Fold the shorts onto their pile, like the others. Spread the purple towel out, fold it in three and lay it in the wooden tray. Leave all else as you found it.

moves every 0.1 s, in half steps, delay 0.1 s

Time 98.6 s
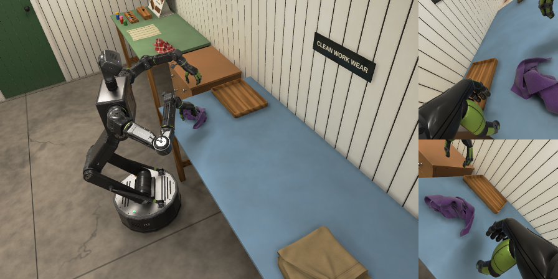C542 R440810653500600500580500560057t515510624i521583625m504583625r487584622l472585609e414788568 L443807747500600500408500539057t515489624i521417625m504417625r487417622l472415609e357783788

R501514519501530498500
R502516520501530498500
R502518520500530500500
R502520520500532500500
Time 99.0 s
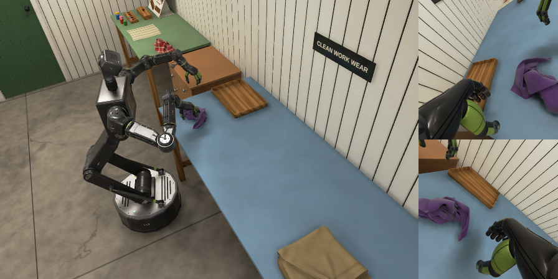C542 R441813658500600500591499541057t515510624i521583625m504583625r487584622l472585609e417790576 L443807747500600500408500539057t515489624i521417625m504417625r487417622l472415609e357783788

R502522520500534500500
R502524520500534500500
R502524521500534500500e511508547
R502524520500534500500e511496545
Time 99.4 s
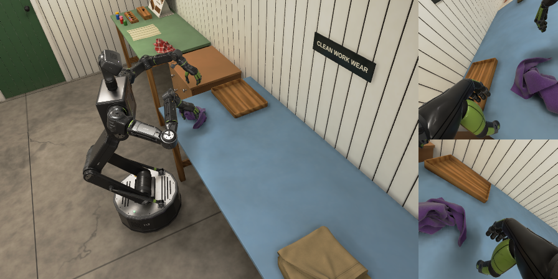C542 R442819663500600500599500517057t515510624i521583625m504583625r487584622l472585609e420793586 L443807747500600500408500539057t515489624i521417625m504417625r487417622l472415609e357783788

R502524520500534500500e512488543
R502526520500532500500e512484543
R503528518501532498500e510484543
R504528516501530498500e508486542
